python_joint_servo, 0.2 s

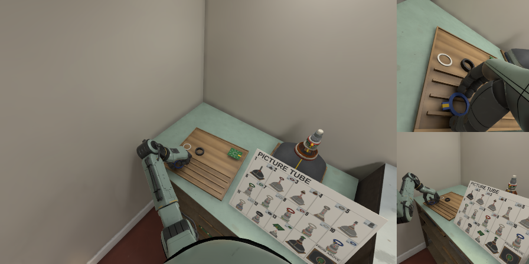R joints -51 22 85 -39 -99 74, 531 353 28, 2 -1 -100, 84 -54 2, 50, tips 19 21 149, 31 91 150, 8 90 150, -13 48 80. Torso joints 599. Base. Camera 103 35 819, 62 30 -72, 43 -90 0
arm.servo_j([-0.885, 0.382, 1.489, -0.674, -1.732, 1.288])
arm.gripper.move(0.050)
arm.move_thumb(0.019, 0.021, 0.149)
arm.move_index(0.031, 0.091, 0.150)
arm.move_middle(0.008, 0.090, 0.150)
arm.move_ring(-0.013, 0.048, 0.080)
torso.move(0.599)
base.move(0.000, 0.000, 0.000)

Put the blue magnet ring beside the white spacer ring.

arm.servo_j([-0.873, 0.384, 1.492, -0.648, -1.735, 1.282])
arm.move_middle(0.008, 0.090, 0.149)
arm.move_ring(-0.014, 0.049, 0.079)
